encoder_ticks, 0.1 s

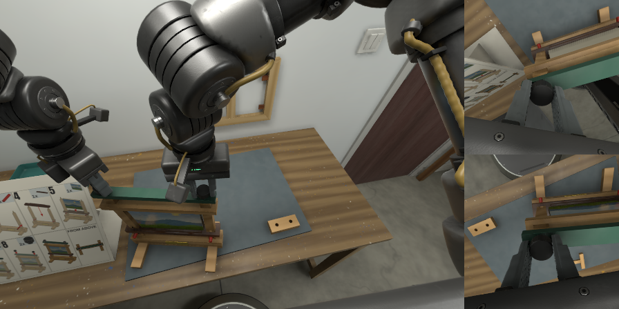R joints 126 -3 -103 118 -59 24 37, 358 19 328, 0 0 -100, 5 100 0, 27. L joints 128 37 -114 134 -69 21 -37, 399 240 329, 0 0 -100, -67 -74 0, 27. Torso joints 782. Base. Camera 128 -11 696, 66 -9 -75, -14 -99 0
3483,2008,873,3392,1379,2327,2473,27,3504,2464,752,3572,1262,2292,1625,27,782,0,0,2048

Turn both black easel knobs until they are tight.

3467,2011,891,3390,1352,2322,2753,23,3498,2465,758,3571,1256,2292,1341,23,783,0,0,2048
